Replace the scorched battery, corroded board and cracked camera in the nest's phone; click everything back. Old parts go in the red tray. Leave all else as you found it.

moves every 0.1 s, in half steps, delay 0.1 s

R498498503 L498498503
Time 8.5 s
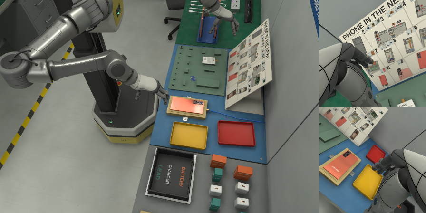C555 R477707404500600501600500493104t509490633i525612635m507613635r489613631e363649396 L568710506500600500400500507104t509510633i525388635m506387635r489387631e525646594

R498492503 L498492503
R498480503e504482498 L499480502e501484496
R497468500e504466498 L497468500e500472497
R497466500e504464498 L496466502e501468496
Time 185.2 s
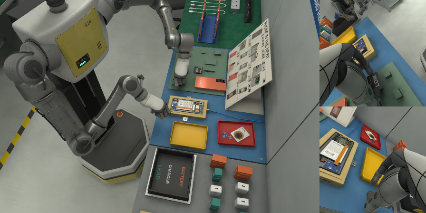C555 R485746407510599496591489460009t517533622i518569623m507547580r489543571e395737368 L509758465501600501521499598019t516474622i518425624m507453572r489455564e482693567

Lt501488497i502512496m500500498r500499498
L497490498t501487497i502513496m500500498
L497476498
L494470481
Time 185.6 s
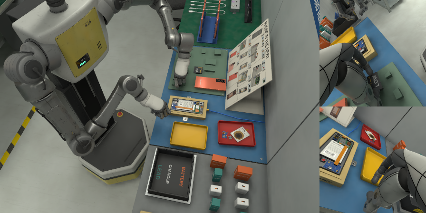C555 R485746407510599496591489460009t517533622i518569623m507547580r489543571e395737368 L509757465500600501521499598019t516474622i517425624m507452570r489454562e483692567

L489472453t501487496i502513495m500500499r500500499
L483480430500498500500t501487496
L481490413t501487496
L480496407500498500500t501487496
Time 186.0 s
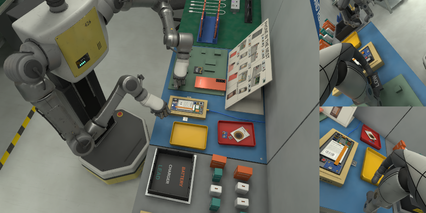C555 R485746407510599496591489460009t517533622i518569623m507547580r489543571e395737368 L508752456500600501521499598019t516474622i517425624m507452568r489454561e486696562

L479498405500498500500t501487497e519566413
L478498409500498500500t501487497
L479498415t501487497
L483504434498498499500t501487496
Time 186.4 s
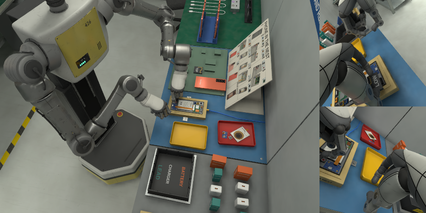C555 R485746407510599496591489460009t517533622i518569623m507547580r489543571e395737368 L504752436500600501519499598019t516474623i517425624m507452568r489454561e491710544

L489516463t501487496
L495518487t501487496
L495508497t501487496
Lt501487496
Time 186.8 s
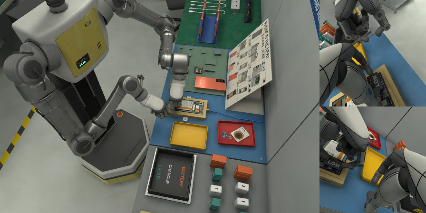C555 R485746407510599496591489460009t517533622i518569623m507547580r489543571e395737368 L502755426500600501518499598019t516474622i517425624m507452568r489454561e492715535

Lt501487496
Lt501487497
L498502499t501487497
L500506500t501487497
L500508500t501487496
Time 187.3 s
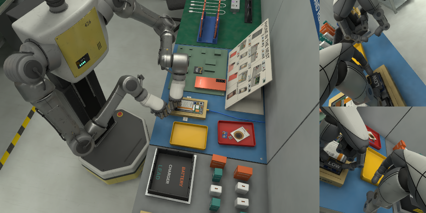C555 R485746407510599496591489460009t517533622i518569623m507547580r489543571e395737368 L502755426500600501518499598019t516474623i517425624m507452568r489454561e491716535

L498508499t501487496
L497508500t501487496
L497508500t501487496
L497510500t501487496
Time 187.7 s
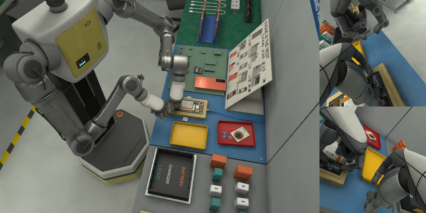C555 R485746407510599496591489460009t517533622i518569623m507547580r489543571e395737368 L502757426500600501518499598019t516474622i517425624m507452568r489454561e491716535

L497514500t501487497
L499516502t501487497i502512496
L499518502t501486497
L499518502t501486497
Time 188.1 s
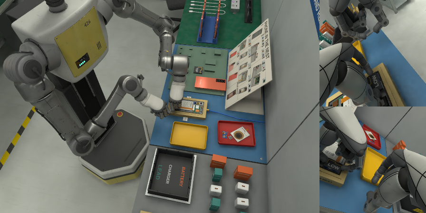C555 R485746407510599496591489460009t517533622i518569623m507547580r489543571e395737368 L502758426500600500518500598020t516475622i517425623m507452568r489454561e490716535

Lt501486498
L499514502t501486498
L499508502t501486498
L498502503t501486497
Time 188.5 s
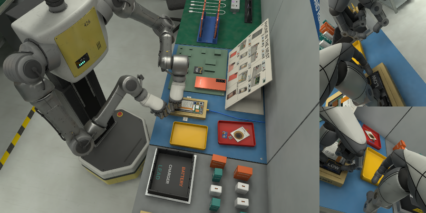C555 R485746407510599496591489460009t517533622i518569623m507547580r489543571e395737368 L502758426500600500518500598020t515475622i518425622m507452568r489454561e490717535

L499498502t501486497
L499496502t501493499i501507499
Lt500501500i500501500
L497496500i500500499
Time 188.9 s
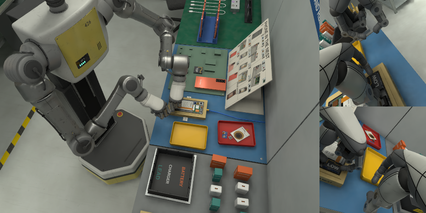C555 R485746407510599496591489460009t517533622i518569623m507547580r489543571e396737368 L502757426500600501518499598020t516474623i518425623m507452568r489454561e491716535

Lt500502499i500499499
Lt500503499
Lt500502500
Li500499500m500501503r500501503
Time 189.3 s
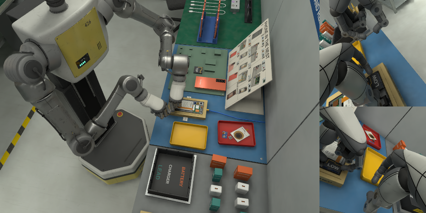C555 R485746407510599496591489460009t517533622i518569623m507547580r489543571e395737368 L502757426500600501518499598022t515477622i517424622m507452568r489454561e491716535

Li500498501m500501506r500502506
Lm500500506r500503507
Li499499501m500500507r500502507
Lm500500506
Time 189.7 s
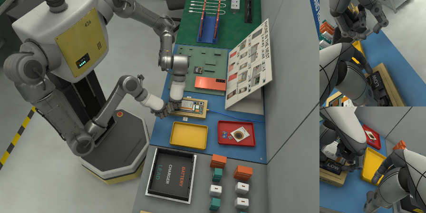C555 R485746407510599496591489460009t517533622i518569623m507547580r489543571e395737368 L502757426500600501518499598024t515477622i517422623m507453574r489456567e491716535

L500490500500502500500r500500503
L503474502m500500503
L513466506
L525472510500502500500
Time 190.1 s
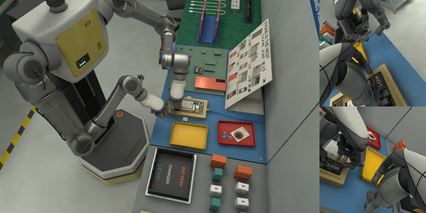C555 R485746407510599496591489460009t517533622i518569623m507547580r489543571e395737368 L503754427500600501519499598024t515477622i517422624m507453580r489457571e492715535

L525482510
hold
hold
hold
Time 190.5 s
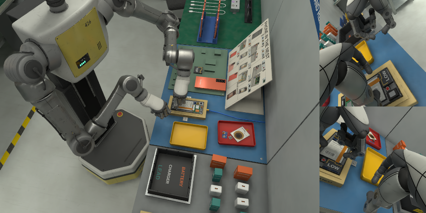C555 R485746407510599496591489460009t517533622i518569623m507547580r489543571e395737368 L507751428500600501520499598024t515477622i517422624m507453580r489457571e495711537

hold
hold
hold
L496500499
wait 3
L507498515t500503500i500496500
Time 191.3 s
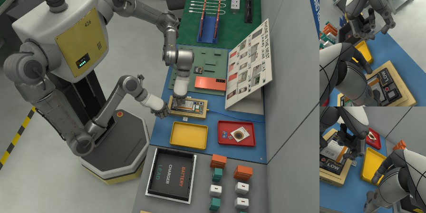C555 R485746407510599496591489460009t517533622i518569623m507547580r489543571e395737368 L507751428500600501520499598024t515477622i517422624m507453580r489457571e495711536

L517498532
L526500553e493476544
L535500571e491464557
L540500582t500501500e491452565
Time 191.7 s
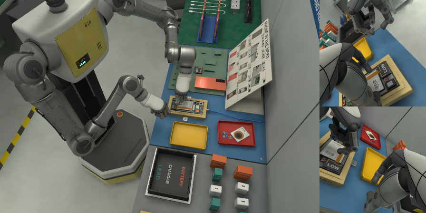C555 R485747407510599496591489460009t517533622i518569623m507547580r489543571e395737368 L510751435500600501520499598028t515480622i517418624m507453580r489457571e495708543

L545500585e492446563
L545500588e490444559
L545498588e489444554
L545498588503500500500e489446546
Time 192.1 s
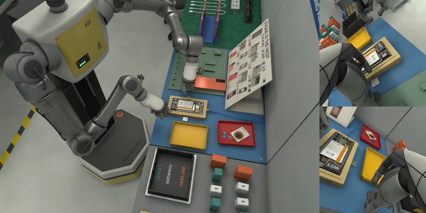C555 R485746407510599496591489460009t517533622i518569623m507547580r489543571e395737368 L520751454500600500520500598029t515481622i517418624m507453580r489457571e492696557

L547500589
L545500588
L545500588
L542500583
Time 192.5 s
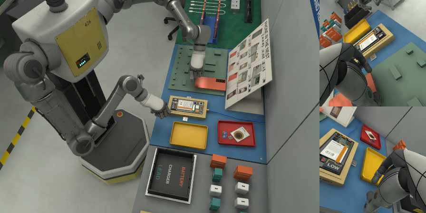C555 R485746407510599496591489460009t517533622i518569623m507547580r489543571e395737368 L531752473500600501520499598029t515481622i517418624m507453580r489457571e489684567

L537500575503500500500
L526508553
L514514529
L505510511
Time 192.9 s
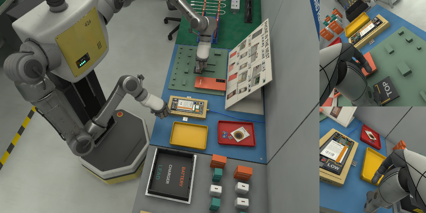C555 R485746407510599496591489460009t517533622i518569623m507547580r489543571e395737368 L539753489500600501520499598029t515481622i517418624m507453580r489457571e487678571

hold
hold
hold
hold
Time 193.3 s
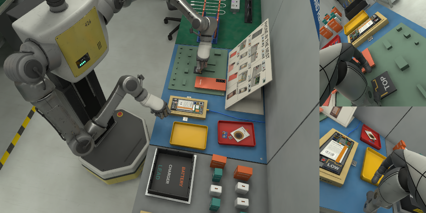C555 R485746407510599496591489460009t517533622i518569623m507547580r489543571e395737368 L540754491500600502520498598029t515481622i517418624m507453580r489457571e487679571

hold
L500496500
hold
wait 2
L487506501
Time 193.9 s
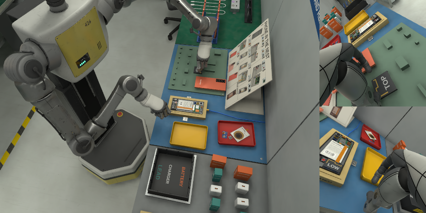C555 R485746407510599496591489460009t517533622i518569623m507547580r489543571e395737368 L540754491500600502520498598029t515481622i517418624m507453580r489457571e487679571

L476518503
L478526504500502500500
L483530503
L490524500
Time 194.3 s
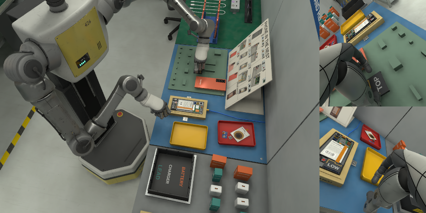C555 R485746407510599496591489460009t517533622i518569623m507547580r489543571e395737368 L537759491500600502521498598029t515481622i517418624m507453580r489457571e485680572

L496516499
hold
hold
hold
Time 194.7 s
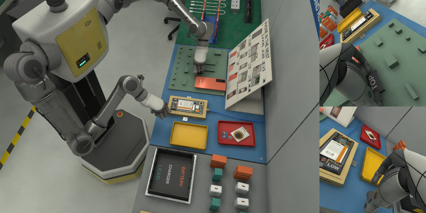C555 R485746407510599496591489460009t517533622i518569623m507547580r489543571e395737368 L537762491500600502521498598029t515481622i517418624m507453580r489457571e485683571

Lt500499500i500502500
Lt501495500i500505500
Li500505500
Lt500499500i500502499
Lt500496499i501505498m500500498r500500499
Lt500496499m500500497r500500497
Lt500495499m500500496
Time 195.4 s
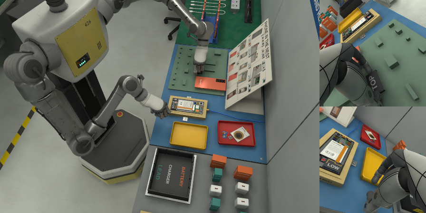C555 R485746407510599496591489460009t517533622i518569623m507547580r489543571e395737368 L536762491500600502521498598026t515480622i517421623m507453579r489457570e485683571

Lt500495499m500500497r500500497
Lt500495499m500500497r500499498
hold
L498496499
L498494499
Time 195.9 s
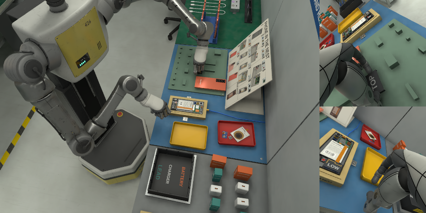C555 R485746407510599496591489460009t517533622i518569623m507547580r489543571e395737368 L536762491500600502521498598026t515480622i517421623m507453575r489456567e485683571

L498494499
L497492500t500494499i500505499r500500499
L497488500
L497482500t500493499i501507499m500500498r500499498
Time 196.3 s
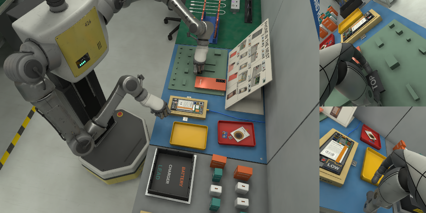C555 R485746407510599496591489460009t517533622i518569623m507547580r489543571e395737368 L536761491500600502521498598026t515479622i517421623m507453574r489456566e485682571

L498482499t500492499i501508499
L498488499t500491499i501509498m500500497r500499498
Lt500490498i501510497m500499498r500500498
Lt501489498i502511497m500499498r500500498
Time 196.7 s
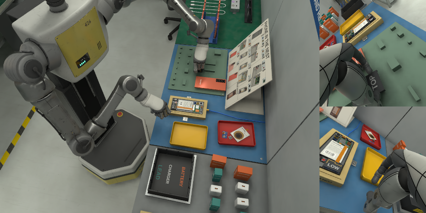C555 R485746407510599496591489460009t517533622i518569623m507547580r489543571e395737368 L537758491500600502521498598026t515479622i517421624m507453572r489455564e485680572

Lt501488497i502512496m500499498r500499498
L496494499t500487497i502513496m500500498
L497480498t501487497m500500498r500499498
L495466489t501487497
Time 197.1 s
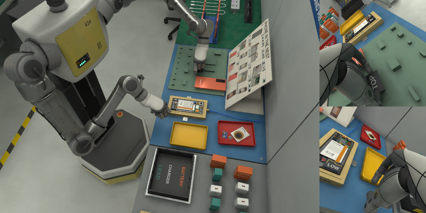C555 R485746407510599496591489460009t517533622i518569623m507547580r489543571e395737368 L536758491500600502521498598026t515479622i517421624m507452570r489454562e485680572

L493468458t501487497
L490476424t501487497m500500499
L489488404t501487497
L488494396500498500500t501487497
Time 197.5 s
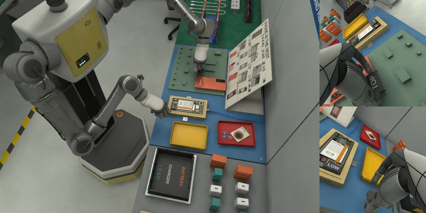C555 R485746407510599496591489460009t517533622i518569623m507547580r489543571e395737368 L535752483500600502521498598026t515479622i517421624m507452568r489453560e488680569

L486496392t501487497
L484496394t501487497
L484498394t501487497
L486498392t501487497
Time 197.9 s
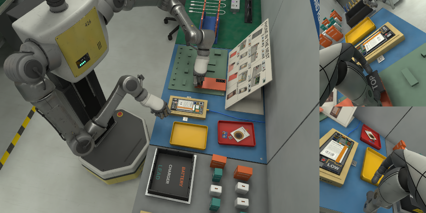C555 R485746407510599496591489460009t517533622i518569623m507547580r489543571e395737368 L533752460500600503520497598026t515478622i517421624m507452568r489453560e496691556

L487496393t501487497
L486496395t501487497
L485498399t501487497
L487500408498498499500t501487497
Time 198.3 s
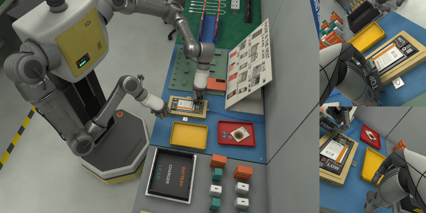C555 R485746407510599496591489460009t517533622i518569623m507547580r489543571e395737368 L531752436500600503520497598026t515478622i517421624m507452568r489453560e503700539

L492510435t501487497
L494520467t500487497
L495514489t500487497
Lt500487497
